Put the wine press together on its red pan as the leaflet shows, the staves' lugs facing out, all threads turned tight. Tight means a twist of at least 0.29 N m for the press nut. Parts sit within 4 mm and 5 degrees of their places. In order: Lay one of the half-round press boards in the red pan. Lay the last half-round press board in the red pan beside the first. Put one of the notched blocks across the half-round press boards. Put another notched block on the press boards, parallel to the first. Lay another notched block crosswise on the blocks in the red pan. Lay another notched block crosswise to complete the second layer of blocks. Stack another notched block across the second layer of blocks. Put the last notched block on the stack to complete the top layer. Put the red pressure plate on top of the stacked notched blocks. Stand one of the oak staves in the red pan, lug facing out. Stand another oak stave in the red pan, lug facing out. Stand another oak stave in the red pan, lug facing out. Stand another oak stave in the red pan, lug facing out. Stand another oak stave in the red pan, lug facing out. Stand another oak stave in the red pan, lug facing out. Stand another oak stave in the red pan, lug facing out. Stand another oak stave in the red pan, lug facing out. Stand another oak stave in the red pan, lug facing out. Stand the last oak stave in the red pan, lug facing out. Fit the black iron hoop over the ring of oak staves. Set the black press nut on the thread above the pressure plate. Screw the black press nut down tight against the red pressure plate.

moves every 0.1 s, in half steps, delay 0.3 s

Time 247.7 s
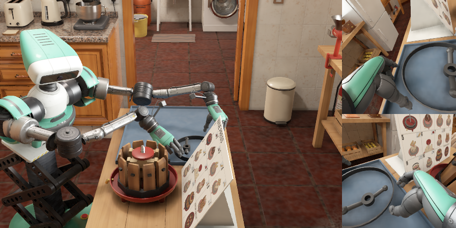C527 R504739642540587528558499418060t515509624i523584625m507584626r490540566l479539559e403703595 L548740674487599491442500581070t515512623i515397625m507456575r490460566l478461560e464710722

Rt500482499i494517499m499464462
Rt500485498i494513498m501474460
Rt500491498i496507498
hold
Rm500499494
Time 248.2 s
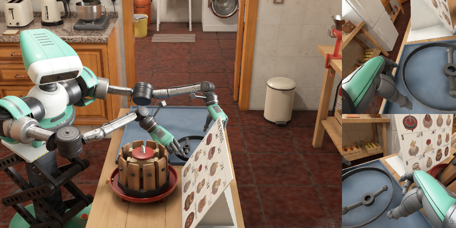C527 R504739642540587528558499418067t515493624i518602625m505549595r490540566l479539559e403703595 L548740674487599491442500581070t515512623i515397625m507456575r490460566l478461560e464710722

Rm500500495
hold
Rt500511502i500495502
Rt500516502i500489502
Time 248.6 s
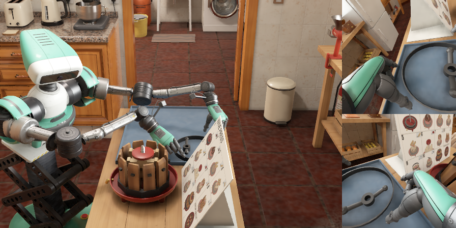C527 R504739642540587528558499418072t515488623i515605624m506543577r490540566l479539559e403703595 L548740674487599491442500581070t515512623i515397625m507456575r490460566l478461560e464710722

Rt500515501i500489501
Rt500511500i500488500
Rt500503500i500490500
Rt500504500i500496500
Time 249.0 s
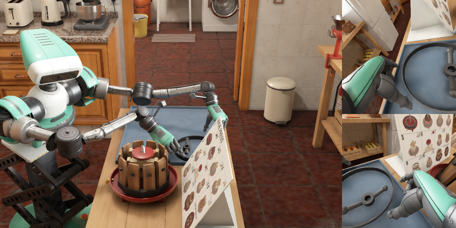C527 R504739642540587528558499418055t515500625i515597626m506543574r490540566l479539559e403703595 L548740674487599491442500581070t515512623i515397625m507456575r490460566l478461560e464710722

Rt500501500i500501500
Rt500509500i500494500m500500499r500500499l500500499
Rt500500499i500498500m500501500r499500500l501500500
Rt500505500i500494500r499500500
Rt500498500i500501500m500500501r500500501l500500501
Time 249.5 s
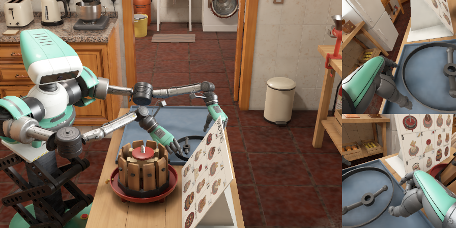C527 R504739642540587528558499418043t515508625i515588626m506543574r490540566l479539559e403703595 L548740674487599491442500581070t515512623i515397625m507456575r490460566l478461560e464710722

hold
R499504503 L498506501
R500516507498498501500 L494516501
R502530511t500499500 L491528501
